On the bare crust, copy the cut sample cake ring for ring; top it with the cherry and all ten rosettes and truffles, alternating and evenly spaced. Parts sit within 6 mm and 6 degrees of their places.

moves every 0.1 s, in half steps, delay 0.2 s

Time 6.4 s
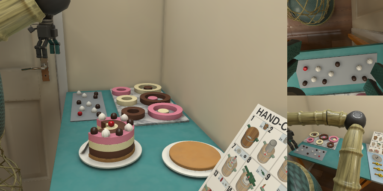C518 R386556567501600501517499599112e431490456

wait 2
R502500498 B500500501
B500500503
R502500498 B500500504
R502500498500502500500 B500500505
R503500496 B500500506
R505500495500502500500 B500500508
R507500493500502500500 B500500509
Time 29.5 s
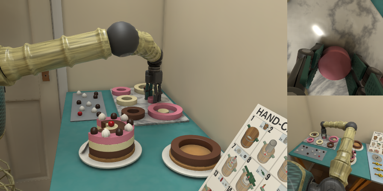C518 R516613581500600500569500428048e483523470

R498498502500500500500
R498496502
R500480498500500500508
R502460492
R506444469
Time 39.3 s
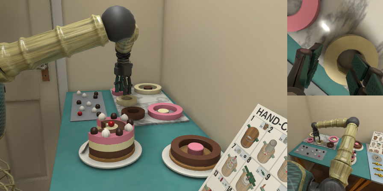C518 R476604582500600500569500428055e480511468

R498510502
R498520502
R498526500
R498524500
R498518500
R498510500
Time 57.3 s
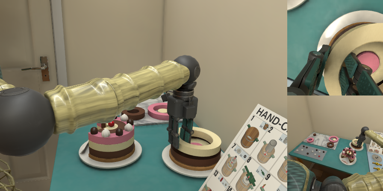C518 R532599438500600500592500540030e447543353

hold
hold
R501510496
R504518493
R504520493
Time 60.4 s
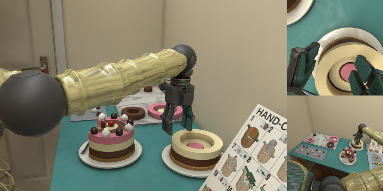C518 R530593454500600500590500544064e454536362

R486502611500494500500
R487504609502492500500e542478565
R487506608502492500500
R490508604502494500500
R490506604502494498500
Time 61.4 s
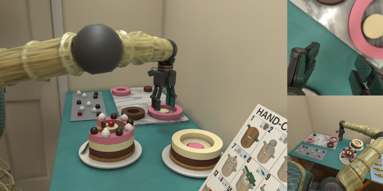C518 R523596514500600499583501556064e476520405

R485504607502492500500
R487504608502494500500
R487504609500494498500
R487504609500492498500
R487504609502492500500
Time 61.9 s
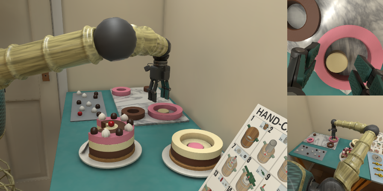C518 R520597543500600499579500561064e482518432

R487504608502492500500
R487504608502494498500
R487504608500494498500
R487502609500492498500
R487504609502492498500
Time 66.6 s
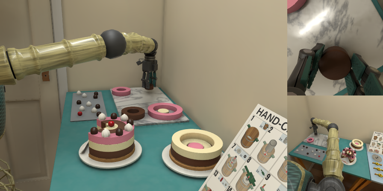C518 R513606618501600500565499576049e474530502

R521490392
R522490390
R522490388
R522488388
R522490390
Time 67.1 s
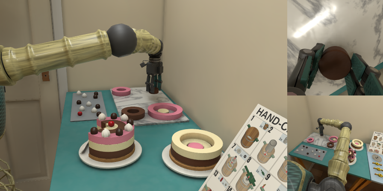C518 R519603589501600501565499576049e483524472

R523488392
R524490390
R522490390
R522490390
R521490392
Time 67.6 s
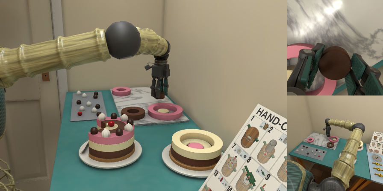C518 R525601559500600501565499576049e484521444

R521488392
R522488390
R522490390
R521490392
R521488394
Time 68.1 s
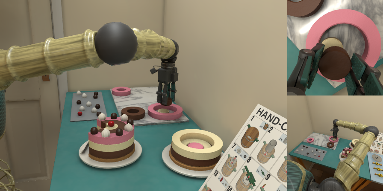C518 R530598529500600501565499576049e481522418

R521488394
R521488392e473516419
R521490392e471524419
R521490394e470520425
R521488394
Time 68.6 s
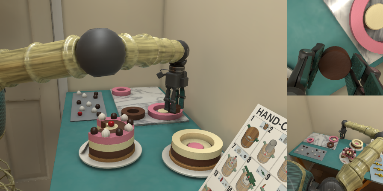C518 R536595499500600501565499576049e473526394

R521488394
R521488394
R521490394
R520490396
R519492402
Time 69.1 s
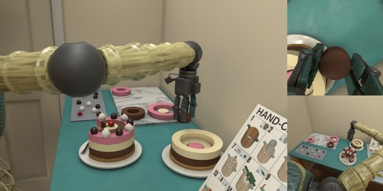C518 R542593470500600501565500576049e464530376

R517498416
R513504433
R509510455
R505512473
R500506488
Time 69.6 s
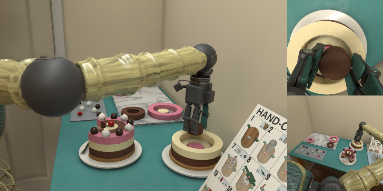C518 R547593446500600501565500576049e457535366

R498500500
hold
hold
hold
hold
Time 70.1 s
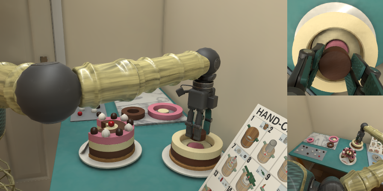C518 R548594444500600500566500576049e457535365

R495496505
R495496505
hold
hold
hold
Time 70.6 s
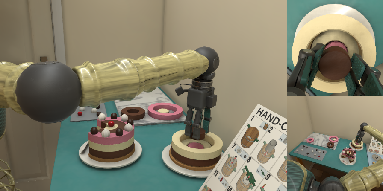C518 R547594444500600500565500576049e457535365

hold
R501514494
R504528493
R503534494
R500530500
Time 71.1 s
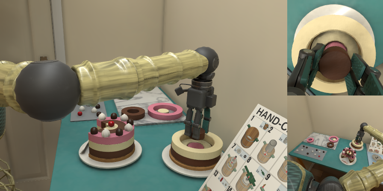C518 R547596444500600500565500576049e457536365

R496524501
R495516503
R497506504
hold
hold
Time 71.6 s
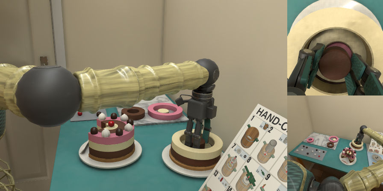C518 R548603443500600500566500576049e457537365

R497500504500500498510
hold
hold
hold
R500490498
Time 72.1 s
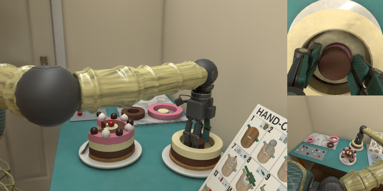C518 R547603444501600500565500576059e457537365

R500472498
R493454513500500500496
R480446539
R465458566e511488516
R454482591e519490526
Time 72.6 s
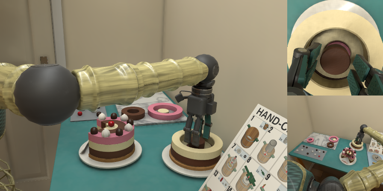C518 R547596445500600500566499576056e457535365

R447498602
R447502604
R447504604
R447504602
R450506598
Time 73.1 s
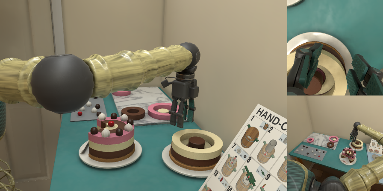C518 R533593472501600500565500576055e463530375

R451508596502500502500
R453508593e528486554
R453508593e529486561
R452504599e528484565
R447502602e529484571
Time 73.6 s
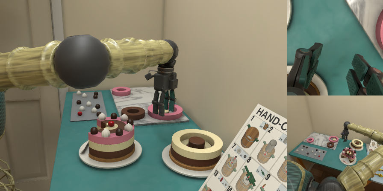C518 R521595497500600500566500575055e471525390

R447502602
R450504598
R450506598
R450504600
R450502600
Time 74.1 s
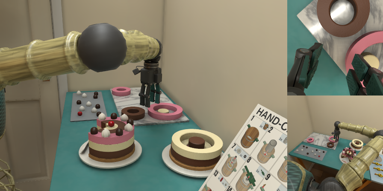C518 R507596524500600500566500576055e478519411

R450502598
R450504598500500500500e513492590
R450506598e510494594
R448506600e506494593
R450502600e502494592
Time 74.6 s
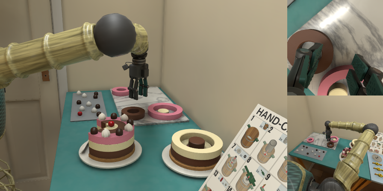C518 R494597551500600500565500576055e482516437

R448504598e500498596
R450506598
R450504598
R450504598
R450504598
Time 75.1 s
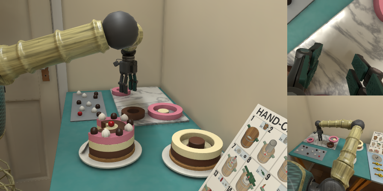C518 R480599578500600500566500576055e481515464

R451506596
R455508585
R464512570
R474514552
R483516533
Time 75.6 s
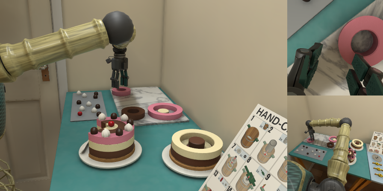C518 R467600603500600500565500576055e476516489

R491512517
R497504506
hold
R500500500
hold
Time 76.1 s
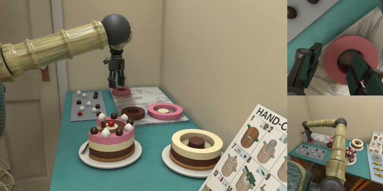C518 R464603610500600500565500576055e475517493

hold
hold
R501500496
hold
R502500498
R500500500
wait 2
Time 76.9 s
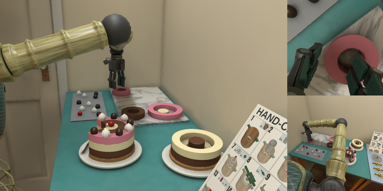C518 R465604609500600500565500576055e475518493

R500510500
R498520502
R498526502
R500524502
R500518500
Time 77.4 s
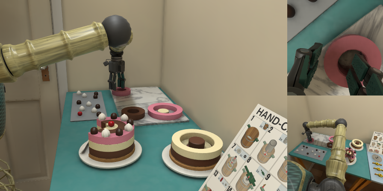C518 R464607610500600500565500576055e475519494

R500512500
R500506500
hold
R500500500500500500483
hold
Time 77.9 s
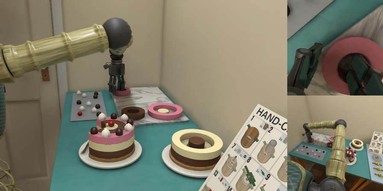C518 R464610610500600500565500576055e475521494

hold
hold
R500496500500500500497
R501482494
R505466485500500500497
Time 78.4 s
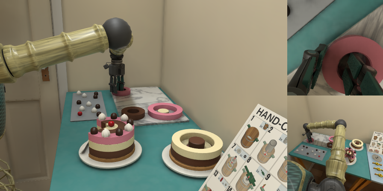C518 R464610609500600500565500576040e475521494

R519464457
R533472427
R543480406
R546484399
R544488399500500500506
